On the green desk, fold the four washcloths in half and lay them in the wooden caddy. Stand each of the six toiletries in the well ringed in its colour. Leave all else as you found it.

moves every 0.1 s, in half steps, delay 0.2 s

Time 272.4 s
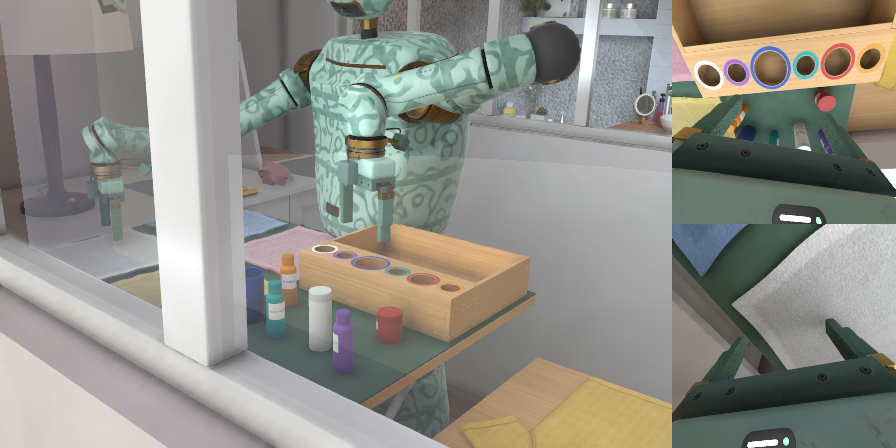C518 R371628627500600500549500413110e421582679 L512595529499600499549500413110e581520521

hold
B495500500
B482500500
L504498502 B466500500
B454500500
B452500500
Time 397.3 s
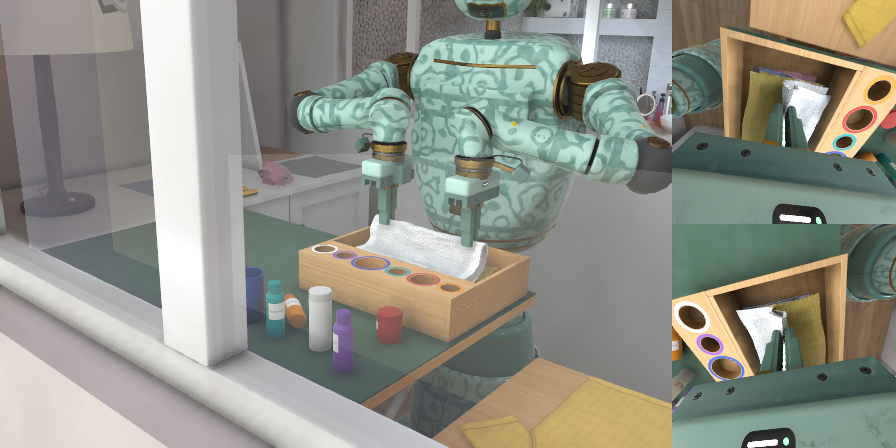C518 R525607578500600500567500574005e484560636 L561607546500600500433500426005e630566531

R517524520 L516524518
R516522518 L516524518
R514522517 L514522517
R514522517 L517520517
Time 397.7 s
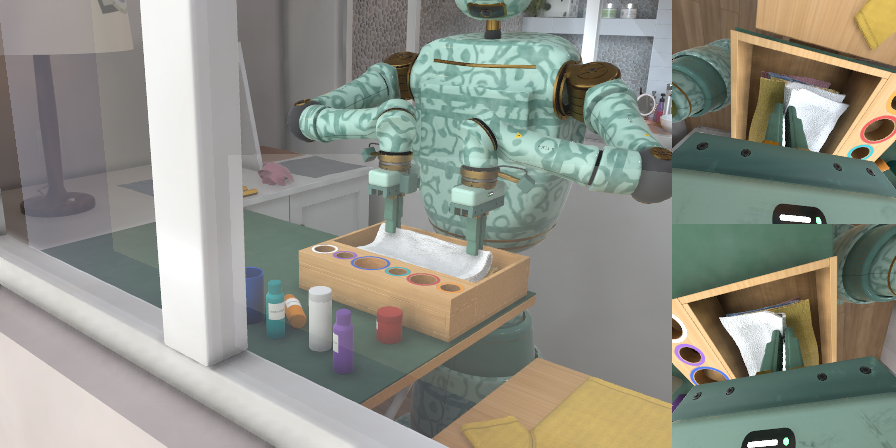C518 R529612582500600500567500575005e484565638 L564612550500600500433500426005e633570532

R514520517 L516518515
R513518515 L513518515
R512516514 L512516514
R509512514 L510514512
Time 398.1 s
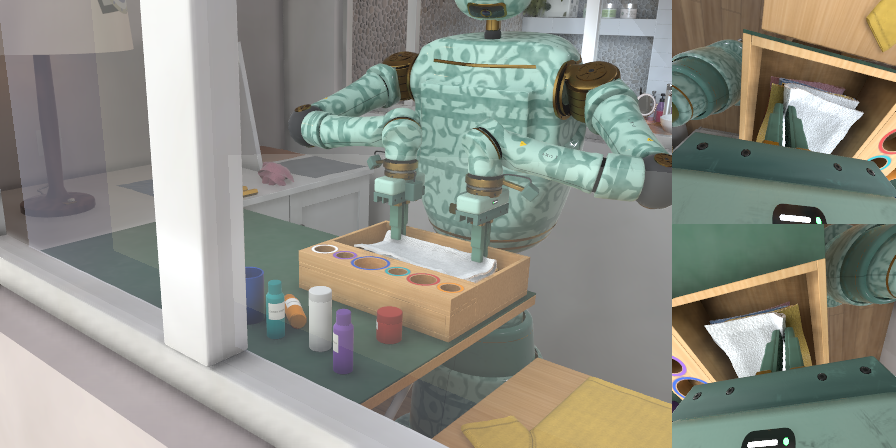C518 R532617585500600500567500575005e484568639 L568617553500600500433500426005e636573533

R505508509 L509510508
R504504505
hold
hold
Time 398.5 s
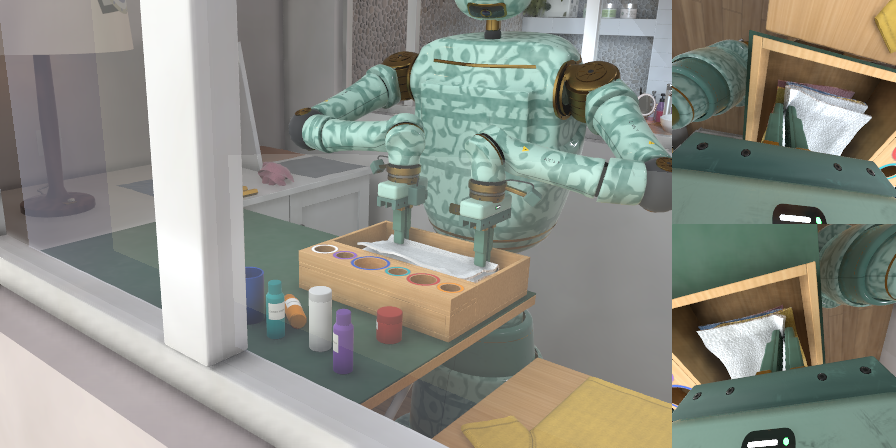C518 R534619587500600500567500574006e484570640 L569619555500600500433500426005e638575534

hold
R498500501500500500505 L501500502500500500505
hold
R501500502500500500511 L500500500500500500512
hold
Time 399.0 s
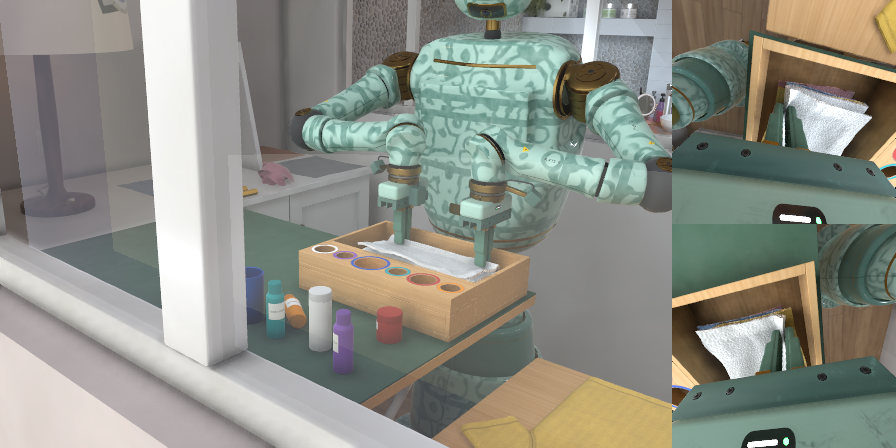C518 R534620587500600500567500575011e485570640 L569620555500600500433500426010e638575534

R500498500500500500504 L500498500500500500504
R500496500 L500496503
R501492502 L503492503
R501484502 L501486502
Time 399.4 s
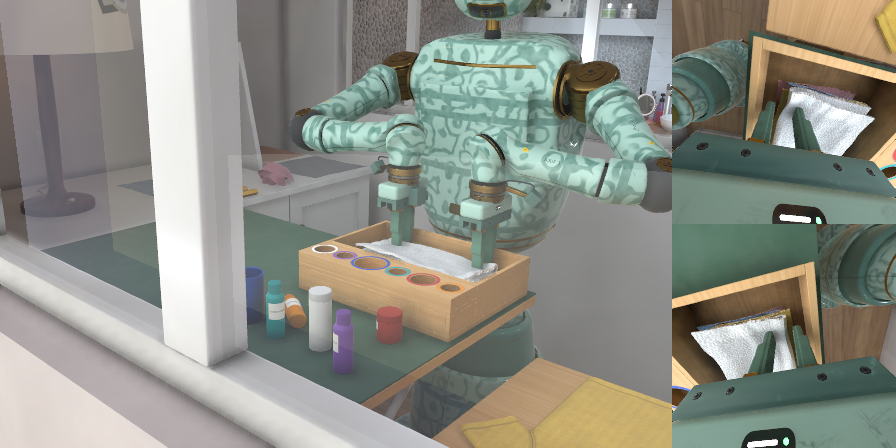C518 R534620587500600500567500575026e485570640 L569620555500600500433500426026e638575534

R501476502 L501478502
R500470503 L500468500
R498464501500500500503 L500464500
R498462501 L502462499
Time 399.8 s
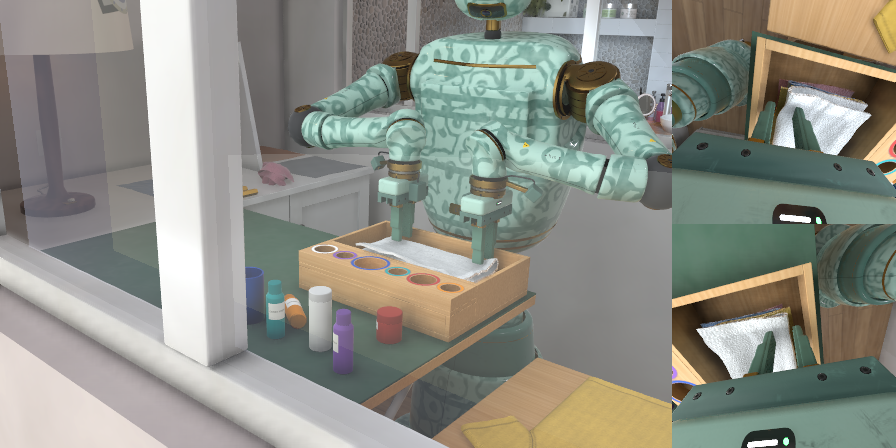C518 R534617587500600500567500574026e484568639 L570617555500600500433500426026e638573534

R497462503500500500508 L502462499500500500506
R491466508500502500500e488478505 L500464494
R480468514500506500517e483480514 L498468491500500500506
R465470524500512500500e472478529 L496472483
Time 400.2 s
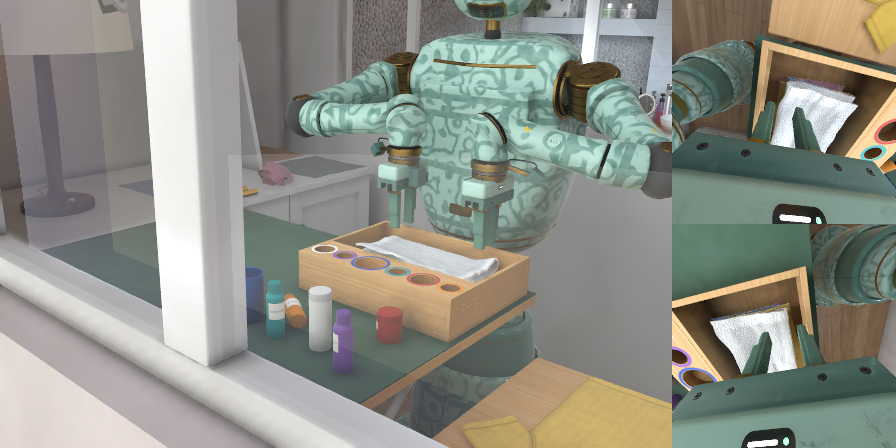C518 R533609588500600500567500574037e482561639 L570609555500600500433500426032e637567531

R451472531500516500516e465474543 L494472474500500500506
R443478538500518500500e463478552 L493476470
R441482539500520500513e464482557 L493480470500500500503
R437486543503524500500e465486564 L494488471
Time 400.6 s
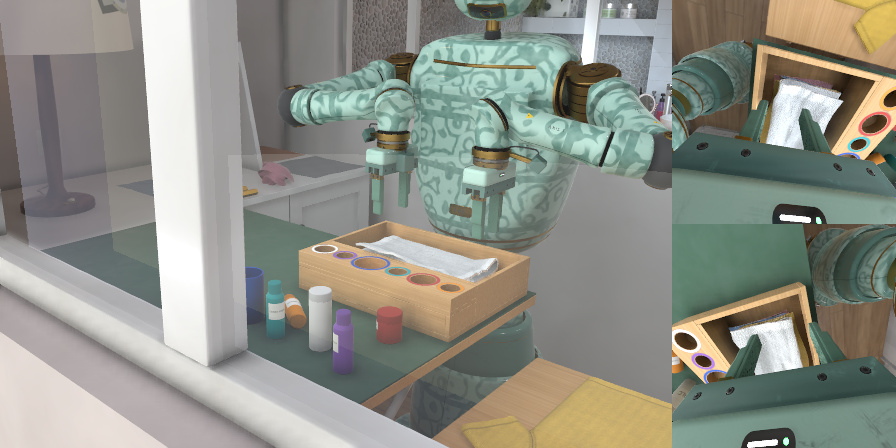C518 R526603592500600499572500569070e477557645 L569603551500600500433500426044e636563530

R431490545503526500512 L495492473500498500503
R425494551500530500500 L495494473500496500500
R420496554500536500510 L495494473500494500500
R422496553501536502500 L495496473500494500500
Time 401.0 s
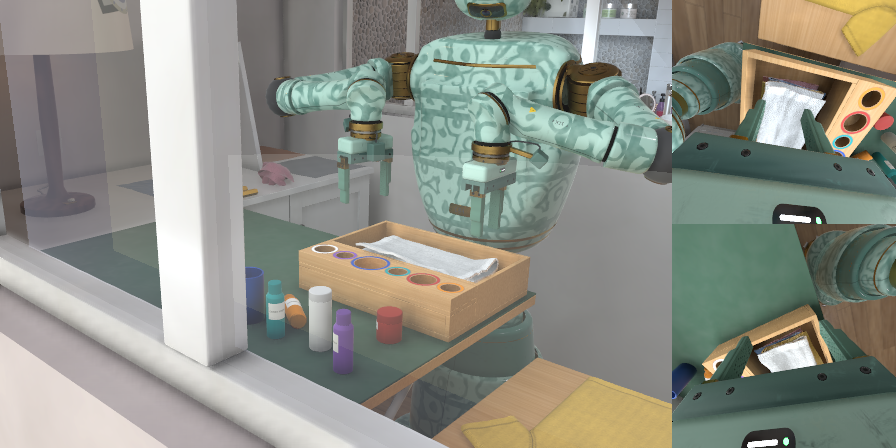C518 R513600601500600500583500556095e469553659 L567600545500600500434500425050e637561530

R426496549501534502505 L496496474499494498504
R440498543501528502500 L498498479497494500500
R455498533500522500500 L498498486498496501500
R474498519500512500500 L499498493
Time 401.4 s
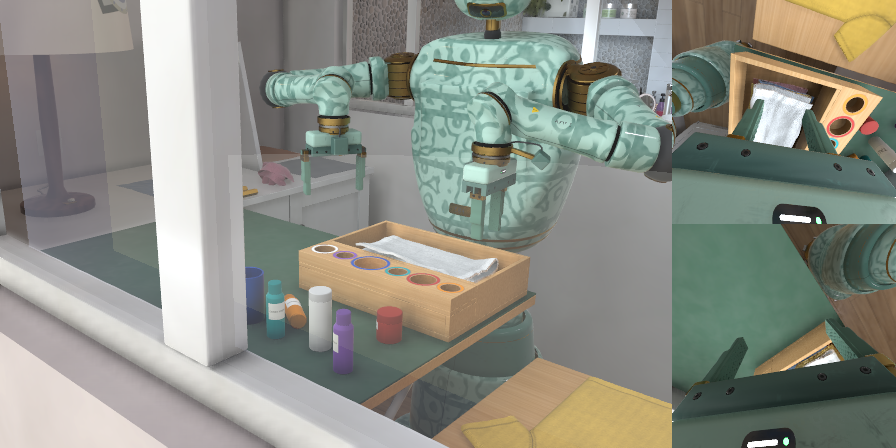C518 R496599612500600500594500533110e464551677 L566599539500600500437501422054e636560530

hold
hold
hold
hold
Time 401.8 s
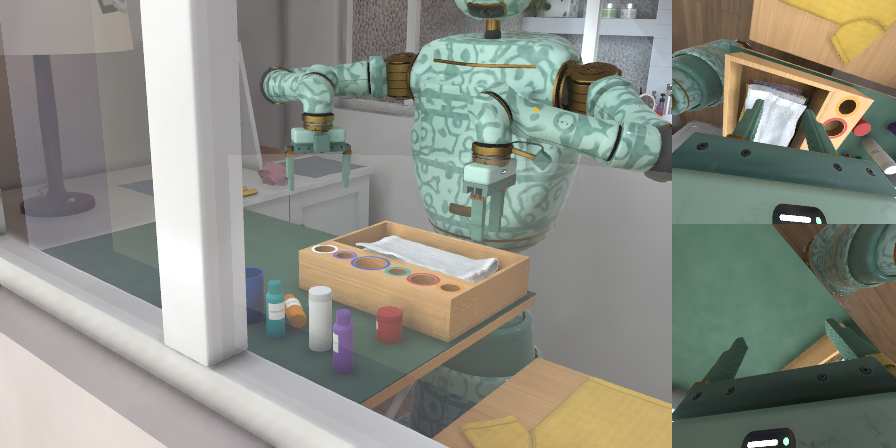C518 R490599617500600499597500523110e464550685 L566599537500600500438500421054e636560530

B502499499
B505498497
B509497495
B512495493
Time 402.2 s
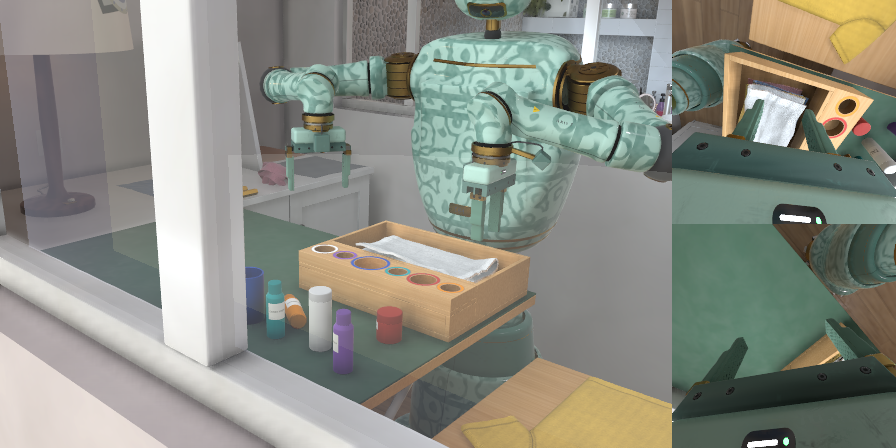C518 R490598617500600500597500523110e463550684 L565598537500600500438500422054e636560530

B516494491
B519493489
B522491487
B524490486
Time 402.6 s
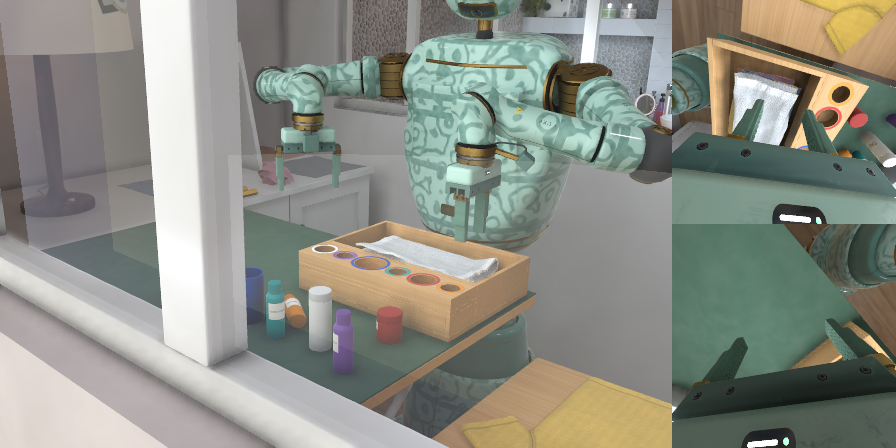C518 R483599617500600499598500521110e459550685 L557598535500600500436500423054e629560526

B525490485
B526490485
B527489485
B527489485
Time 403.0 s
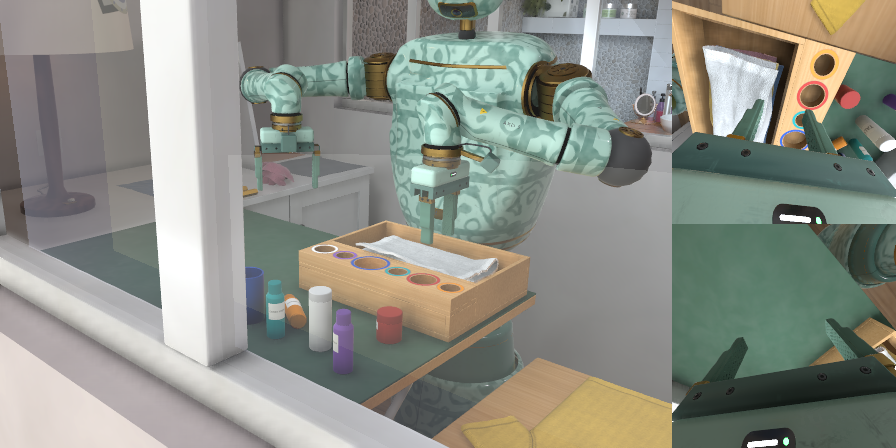C518 R472599617500600500599500516110e451550686 L542599532500600500433500426054e614560521

B526490485
B523491486
B521492488
B519493489
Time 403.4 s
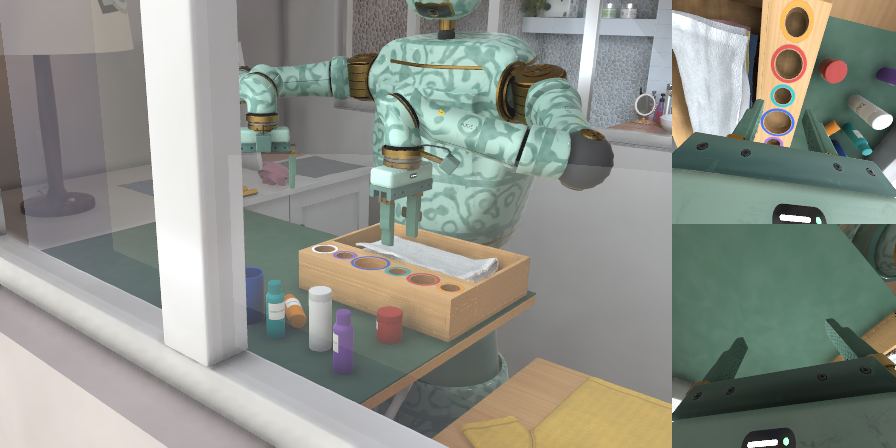C518 R459599617500600500599500512110e441550687 L525599529500600500430500429054e597560515

B515494491
B512495493
B508497496
hold
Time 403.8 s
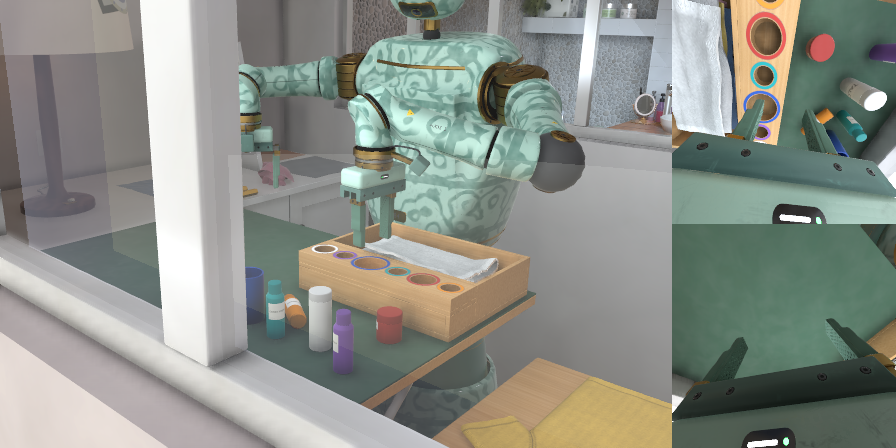C518 R451599618500600500600500509110e435550688 L514599528500600500428500431054e584560511

hold
hold
hold
hold
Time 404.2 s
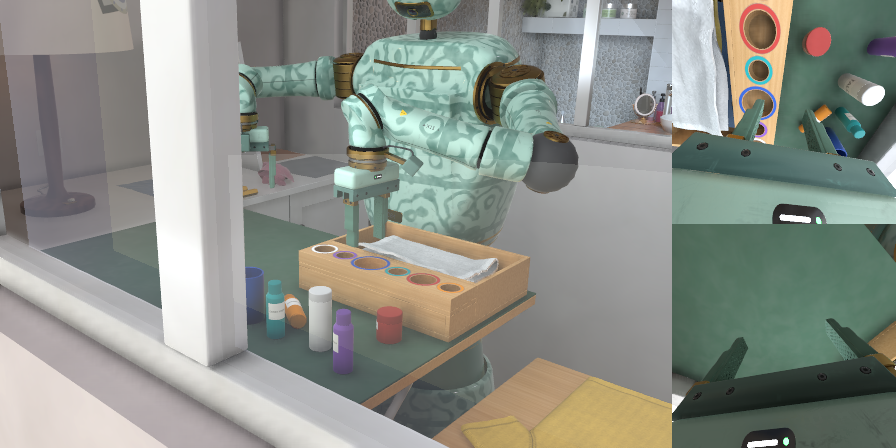C518 R449599618500600500600500509110e433550688 L513599527500600500427500431054e581560510

hold
hold
L507500489500498500500
L511502475
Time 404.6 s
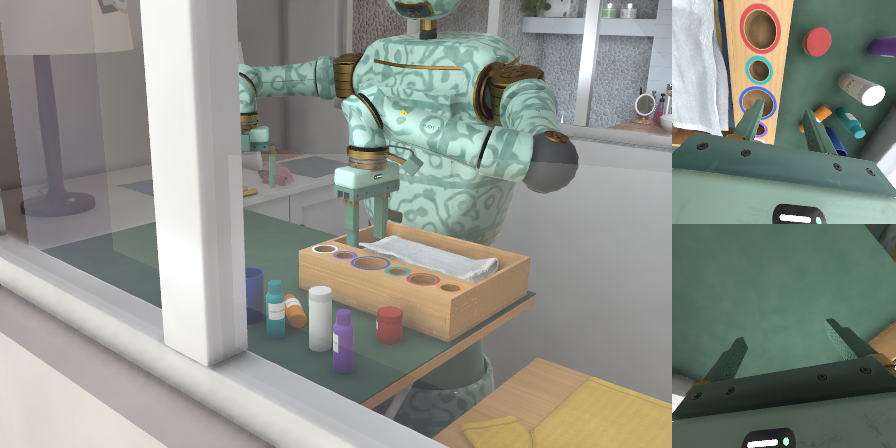C518 R449599618500600500600500509110e433550688 L513599527500600500427500431054e581560510

L515506461500496500500
L518510456500496500500
L519512455500494500500
L518512453
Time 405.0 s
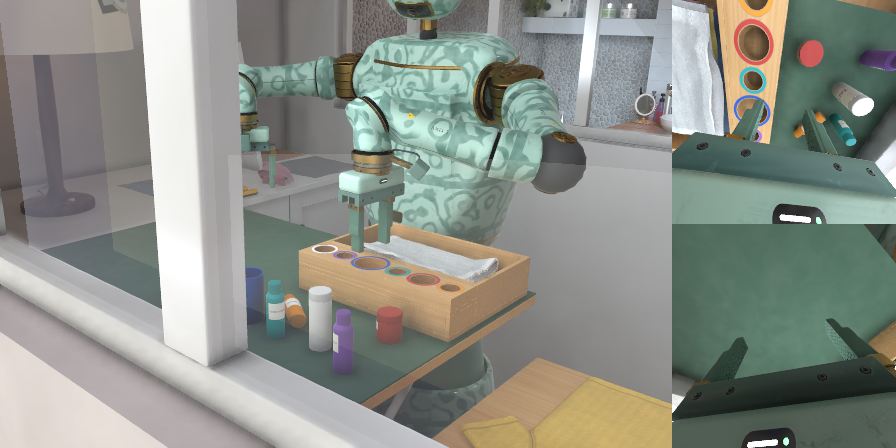C518 R449599618500600500600500509110e433550688 L515600521500600500429500430054e584560510

L516514457500496500500
L515516461500496500500
L513522468
L511526473498498501500
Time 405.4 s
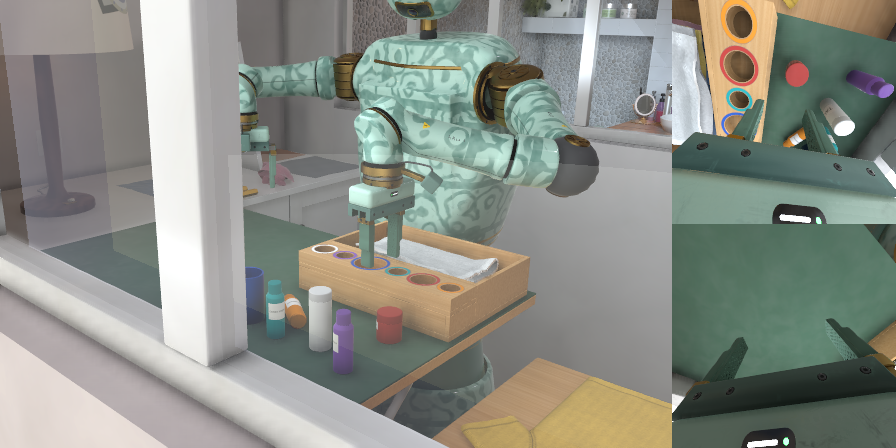C518 R449599618500600500600500509110e433550688 L519603512500600501431500427054e589562510

L511532475
L509536479500498500500
L507536484500498500500
L505536490
